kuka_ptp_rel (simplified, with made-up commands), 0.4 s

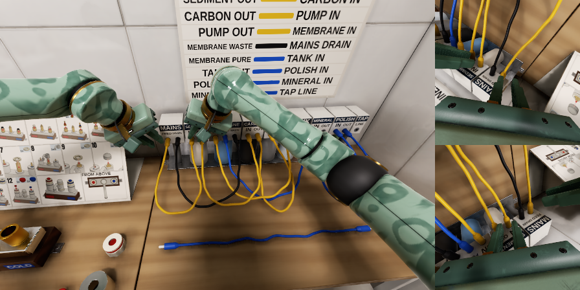R joints 83 10 -54 80 87 -100 91, 644 20 168, 37 41 -84, 0 90 44, 18. L joints 124 38 -115 99 -103 54 -119, 625 133 170, 44 -32 -84, -13 90 -41, 18. Torso joints 226. Base. Head -5 39. Camera 202 -7 490, 77 -6 -63, -8 -100 0

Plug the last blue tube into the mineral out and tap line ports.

R: PTP_REL {A1 1.81, A2 2.21, A3 -1.84, A4 4.48, A5 1.07, A6 -5.03, A7 10.21}
R: GRIP(19.8)
L: PTP_REL {A1 7.99, A2 0.17, A3 -4.10, A4 10.36, A5 -10.52, A6 10.03, A7 22.10}
L: GRIP(20.3)
